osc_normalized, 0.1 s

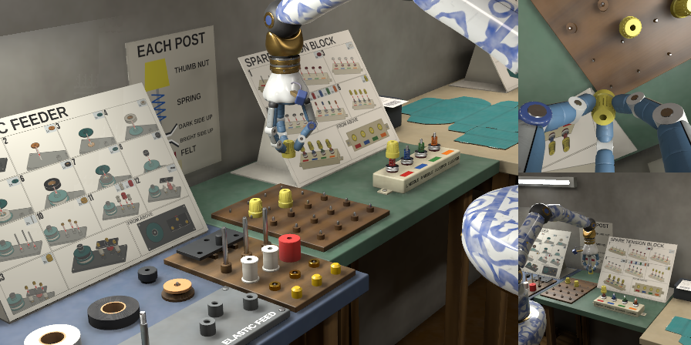R 626 -132 110, 0 0 -100, 97 24 0, 18, tips 0 -18 146, 14 8 146, -14 8 146. Base. Camera -34 1266 582, 44 -84 -32, -89 -45 -4

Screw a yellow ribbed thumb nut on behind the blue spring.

[-0.102, -0.097, 0.029, 0.000, -0.004, 0.286, 0.95, 0.000, 0.000, 0.000, 0.000, 0.000, 0.000, 0.000, 0.000, 0.000, 0.000, 0.000, 0.000]
